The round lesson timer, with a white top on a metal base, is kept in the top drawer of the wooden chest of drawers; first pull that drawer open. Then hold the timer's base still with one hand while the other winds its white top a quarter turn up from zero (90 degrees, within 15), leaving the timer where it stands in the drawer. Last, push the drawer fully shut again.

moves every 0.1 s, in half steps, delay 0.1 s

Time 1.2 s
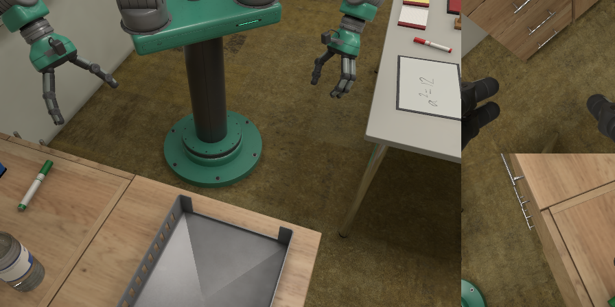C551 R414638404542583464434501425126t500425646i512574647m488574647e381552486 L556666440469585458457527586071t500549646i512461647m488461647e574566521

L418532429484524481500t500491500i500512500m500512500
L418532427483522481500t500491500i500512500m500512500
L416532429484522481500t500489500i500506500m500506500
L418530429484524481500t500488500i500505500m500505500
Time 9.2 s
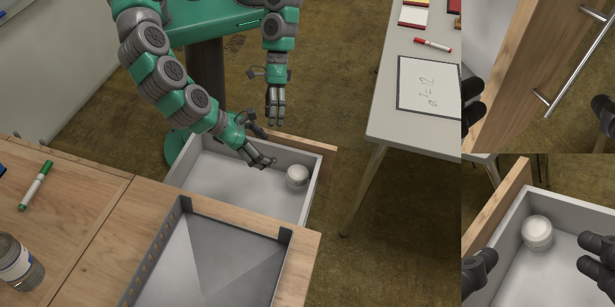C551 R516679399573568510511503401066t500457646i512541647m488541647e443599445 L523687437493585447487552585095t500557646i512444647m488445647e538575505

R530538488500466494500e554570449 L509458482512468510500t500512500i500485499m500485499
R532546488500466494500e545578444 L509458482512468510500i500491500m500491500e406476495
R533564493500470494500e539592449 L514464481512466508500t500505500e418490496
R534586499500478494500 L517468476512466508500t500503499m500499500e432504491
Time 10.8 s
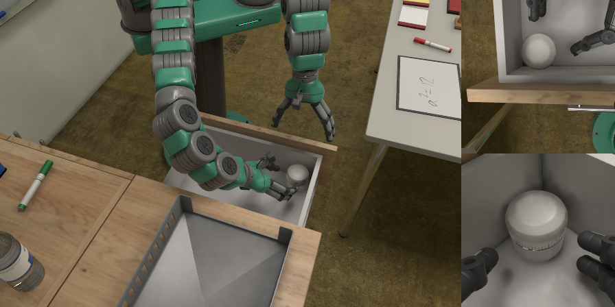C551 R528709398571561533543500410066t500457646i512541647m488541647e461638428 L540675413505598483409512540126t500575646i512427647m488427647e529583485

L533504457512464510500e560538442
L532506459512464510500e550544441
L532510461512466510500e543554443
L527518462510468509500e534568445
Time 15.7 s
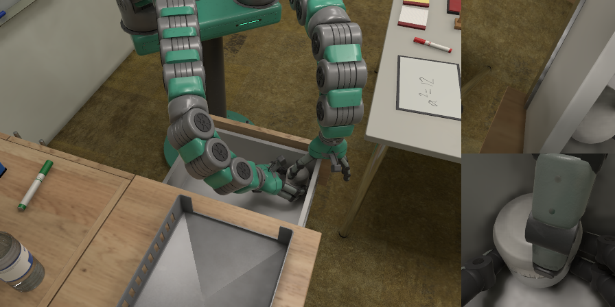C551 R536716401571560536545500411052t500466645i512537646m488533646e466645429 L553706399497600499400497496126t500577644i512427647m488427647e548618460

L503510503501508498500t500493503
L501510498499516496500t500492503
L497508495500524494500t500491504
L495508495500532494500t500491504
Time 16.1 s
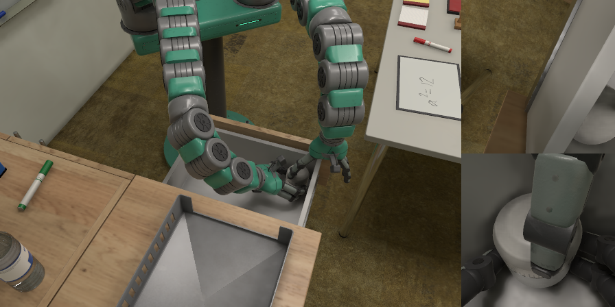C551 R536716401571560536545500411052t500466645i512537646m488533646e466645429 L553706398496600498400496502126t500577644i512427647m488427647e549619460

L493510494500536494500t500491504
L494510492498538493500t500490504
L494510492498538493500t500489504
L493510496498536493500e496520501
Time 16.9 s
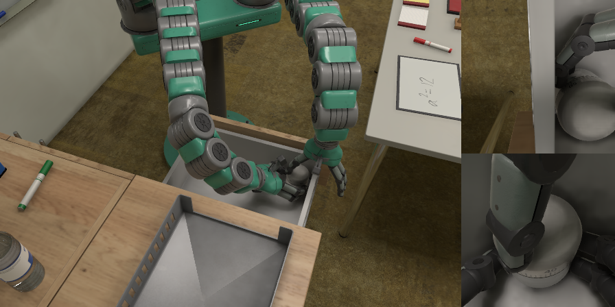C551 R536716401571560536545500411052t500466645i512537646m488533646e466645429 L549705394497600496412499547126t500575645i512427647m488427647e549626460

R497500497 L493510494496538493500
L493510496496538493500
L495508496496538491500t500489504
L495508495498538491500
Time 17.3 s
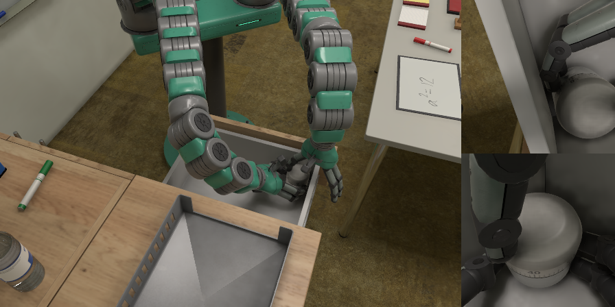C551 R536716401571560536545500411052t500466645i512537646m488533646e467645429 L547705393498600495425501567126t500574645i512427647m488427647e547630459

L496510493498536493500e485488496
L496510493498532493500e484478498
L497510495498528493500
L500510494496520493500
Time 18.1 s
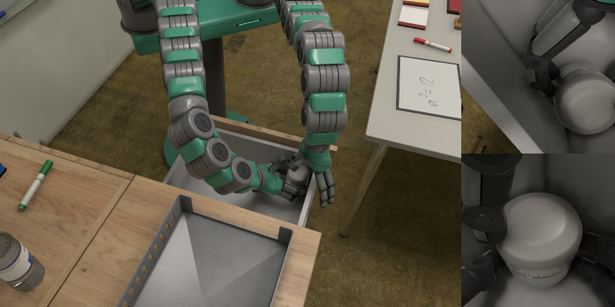C551 R536716401571560536545500411052t500466645i512537646m488533646e467645429 L544705392499600496447502585126t500574645i512427647m488427647e543631457

L505514497502508494500t500489504e487502494
L504516495504508495500e475506487
L506516493502508492500t500489504e467512485
L505514495502506494500e472508490
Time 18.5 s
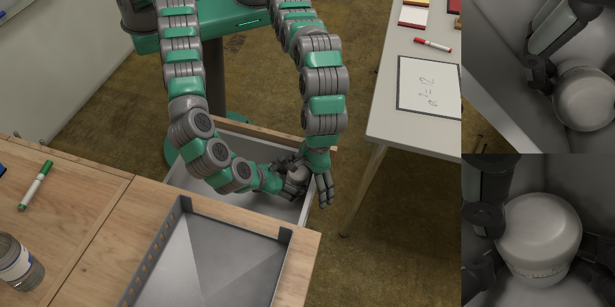C551 R536716401571560536545500411052t500466645i512537646m488533646e467645429 L544705392500600500450499587126t500574646i512427647m488427647e540635455

Le483498495
hold
L508514488496504493500t500493503
hold
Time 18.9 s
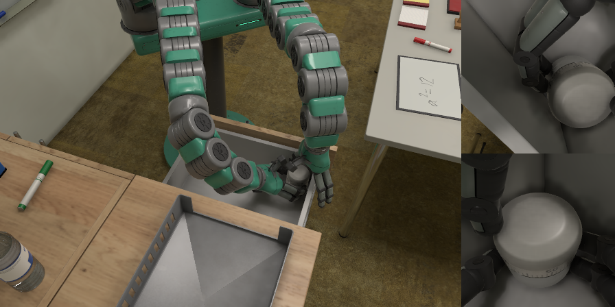C551 R536716401571560536545500411052t500466645i512537646m488533646e467645429 L545705394500600502451498587126t500571647i512427647m488427647e536631454

R497500497 Lt500493503
Rt500524494i500479496m500483497
Rt500510498i500491499m500493499 L504502485495500496500t500491503e498504499
Rt500499500i500499500m500499500 L502498492494500498500t500490503e499458504
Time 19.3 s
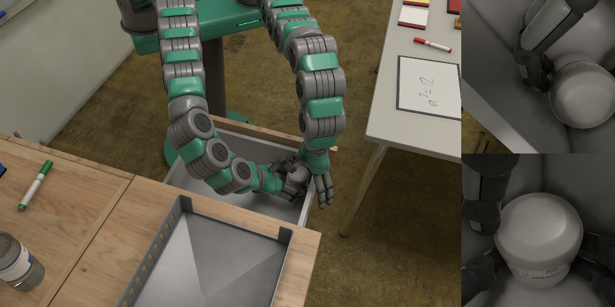C551 R536716401571560535545500411053t500466645i512537647m488534646e466645429 L545706393502600502452499588126t500576646i512427647m488427647e536633454

R498500501t500498500i500501500m500501500 L499494496494498500500
Rt500497500 L498492501494498500500
R498500501t500497500i500500499m500500499 L497482503494498500500
Rt500495500i500502500m500503500 L497470503492498500500t500493502
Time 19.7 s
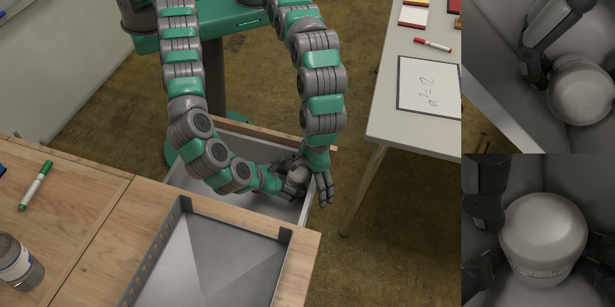C551 R536716401571560536545500411059t500464645i512541647m488538647e466645429 L544704393501600499451501587126t500572647i512427647m488427647e536625455

Rt500495500i500502500m500504500 L498448499489498501500
Ri500502500 L498428499489498501500t500504498
Ri500499500m500502500 L501412498487496503500t500503497i500503500m500504500
L497416510485492508500t500498498i500508500m500509500
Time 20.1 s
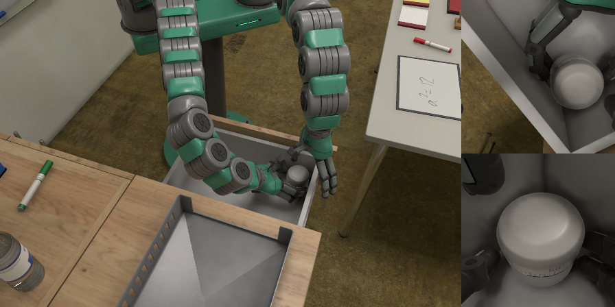C551 R536716401571560536545500411066t500459645i512543647m488541647e466645429 L544692392500600492450507586123t500568647i512427647m488427647e536611458

L495420519482488512500t500491499i500511500m500512500
R498496499t500499501 L490438530484486514500i500510499m500511499
R492490500 L479462544486486515500t500500501i500500501m500501500
R486486498 L474482557487486515500t500492502i500506502m500507502
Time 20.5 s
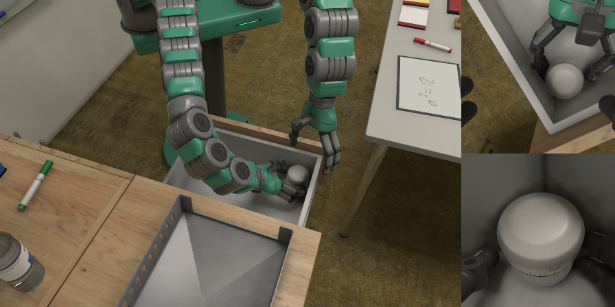C551 R535716401571560536545500411066t500458645i512542647m488541646e466645429 L542678397493598480442512580103t500560646i512439647m488441646e538591468

R483480495 L470494564489486516500t500502499i500503499m500501500
R477466494 L466498571491484518500t500500499i500501499
R471452494500504500500 L462500579490484520500t500501498i500500498
R470436496501510502500e481434516 L459502586488482522500t500493500i500504500m500505500
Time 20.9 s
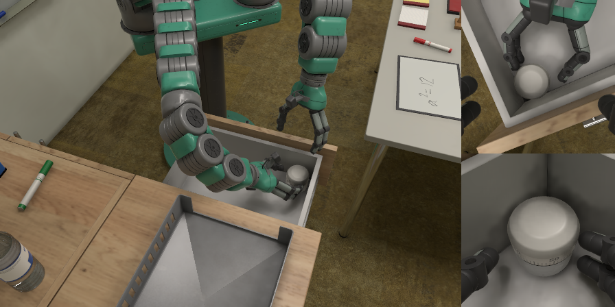C551 R531710400571560535545500411066t500458646i512541647m488541646e464641428 L536677410485594471432511573102t500561646i512441647m488442647e540578482

R475422499501514504500e482416526 L457504588488482522500t500501500i500499500m500500499e535474582
R481412501501518504500e480404534 L458504584488482522500t500501500i500501500m500499500
R480414505501520504500e479412540 L459506580490484520500t500502499i500499500
R481416507501520504500t500499500i500501500m500501500e476414543 L463508579490484520500
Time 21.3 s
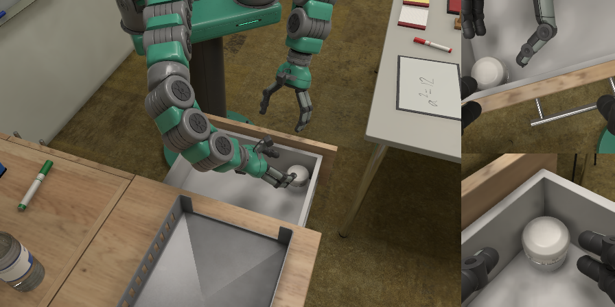C551 R526694400574562528534501406066t500458646i512541647m488541646e459625433 L527677428476588459422507562100t500560646i512442647m488443646e546571499

R476428510500518506500t500494500i500506500m500506500e469422543 L468516564491488516500
R468440512500520506500t500488500i500512500m500512500e456426538 L474536549494490513500
R463448515501520504500t500484500i500516500m500516500 L482550536495492509500
R456454515501520504500t500484500i500517500m500517500 L484552527496494507500
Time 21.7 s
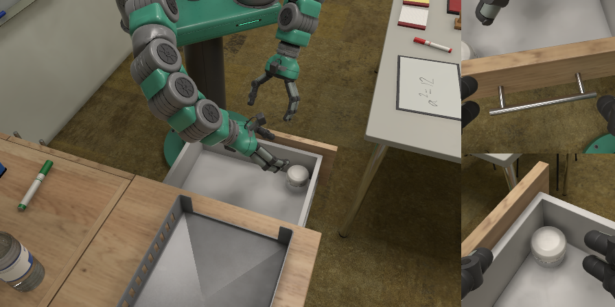C551 R521680401575564517520502402082t500450646i512549647m488549647e452608442 L521682440470583452416502555100t500559645i512442647m488442647e553574510

R447462519502518507500t500488500 L490552514
R442468521502518507500t500494499 L497554503
R434470521500520506500 L497552495
R422472528500524506500 L493540481
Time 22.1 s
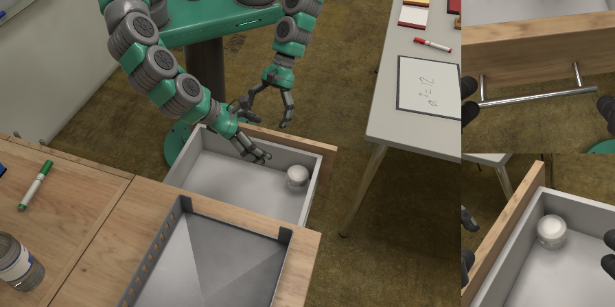C551 R510673405574567507506504400109t500437646i512563647m488562647e436595448 L519693442469581451415500553100t500559645i512442647m488442647e559584510

R409474535500526506500t500499500 L486528467500500500500
R400476539502528507500 L483514456
R398474538502528507500 L480506447
R397476536502530507500 L474500430498500501500
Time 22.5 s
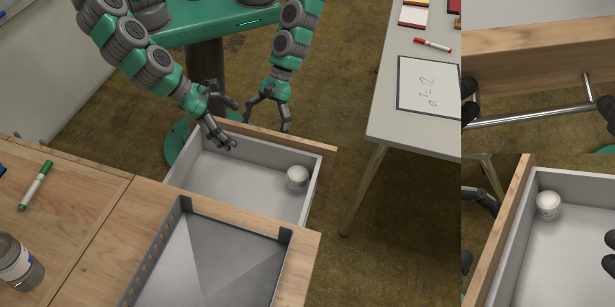C551 R491667412571570493486503401110t500436645i512563647m488563647e413584458 L516698436469581451415500553100t500559645i512442647m488442647e557591503

R397476536502530507500 L468500414496500501500
R397476536502528507500 L466500405495502503500
R397476536504528507500 L462500404495502503500
R398478538504528507500 L463500402
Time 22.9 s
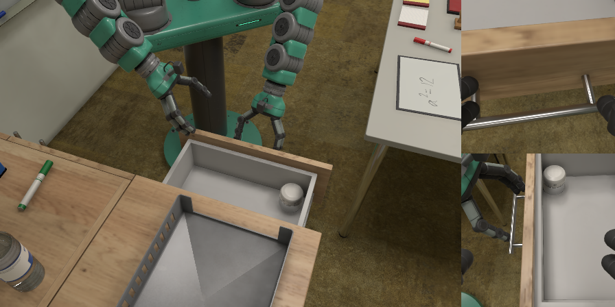C551 R470662420565573478466503406110t500436646i512563647m488563647e395574472 L510699419468580449415499552099t500559645i512443647m488442647e548594494

R397476534502530509500 L463498402494502500500
R401478537502528509500 L463498401i500498500
R403476535502528507500 L463500401494502500500i500498500
R415480528503524505500 L463500401495502503500
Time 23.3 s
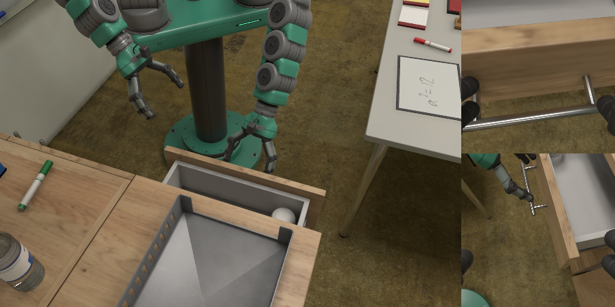C551 R449658428555577466446501416110t500436646i512563647m488563647e386564489 L502699400467579448415499552099t500559645i512443647m488442647e535600483

R430484522503520505500 L462500404495502503500i500497500
R450488517503514505500 L464498407494502500500
R466492511503510503500 L465498416494502500500i500495500
R482496505 L471496432
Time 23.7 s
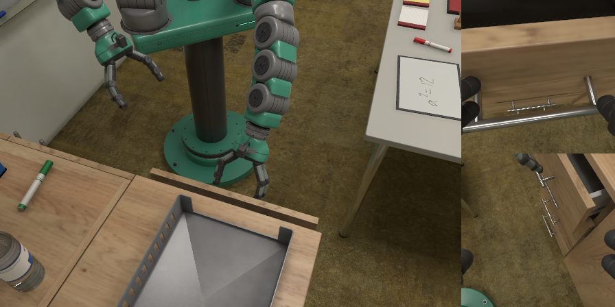C551 R436655432547578460435500424110t500436646i512563647m488563647e382558501 L496699381466577446415499553099t500559645i512444647m488442647e520610474

L477496448
L484496460i500496499
L486496467i500495499
L489496472i500495499
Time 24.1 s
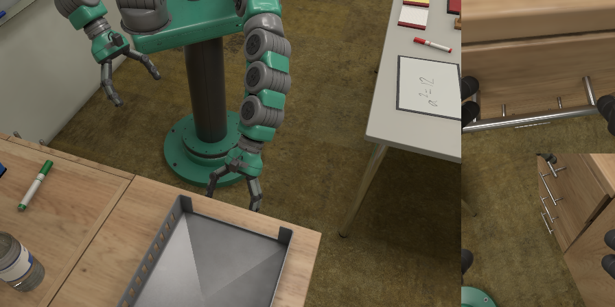C551 R434654433546579460434500425110t500436646i512563647m488563647e382557503 L492699372466577445415500552099t500559645i512443647m488442647e512617467

L490498476
L492498483
R500500500 L495498488498502501500
Li500494500
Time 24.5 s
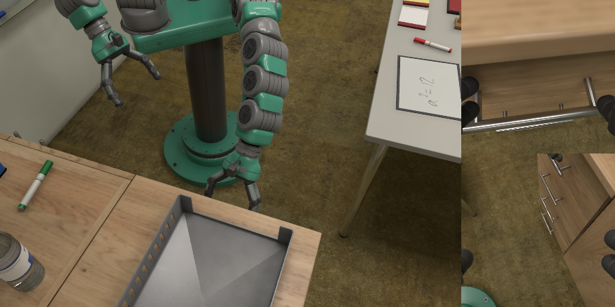C551 R434654433547579460435500424110t500436646i512563647m488563647e382557503 L491699369467577445414500552099t500559645i512443646m488442647e510620466

hold
hold
Li500493500
L499494498
L503490511
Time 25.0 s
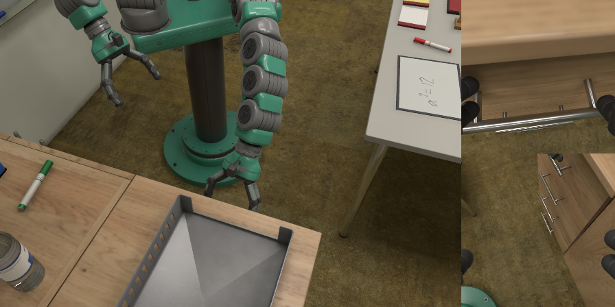C551 R434654433547579460435500424110t500436646i512563647m488563647e382557503 L491699369467576444414500551099t500559645i512443646m488442647e509620466

L511482528t500505500i500488499m500495500
L520476549i500494499
R500500500 L523462558i500499500e540438544
L523446560i500504500e546430552
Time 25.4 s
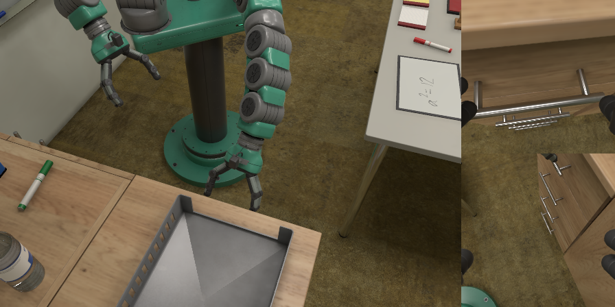C551 R434654433547579460435500424110t500436646i512563647m488563647e382557503 L493696374466576444415500553109t500562645i512433646m488438647e514614469

L521442560e553428550
L519446557
L517450544
R500500500 L512462532
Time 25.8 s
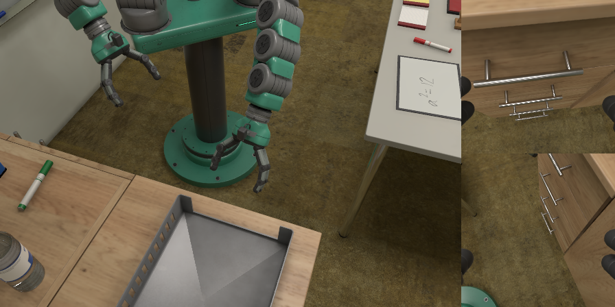C551 R434654433547579460435500424110t500436646i512563647m488563647e382557503 L497685386466575444415500553110t500564645i512437646m488437647e524600479

L509478521
L506488510
hold
hold
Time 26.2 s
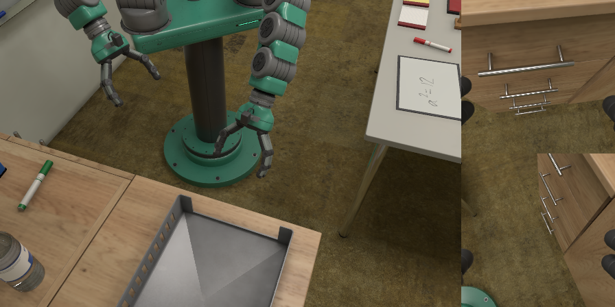C551 R434654433547579460435500424110t500436646i512563647m488563647e382557503 L499680391465576445415500553110t500564645i512437646m488437647e529593483

hold
hold
hold
hold
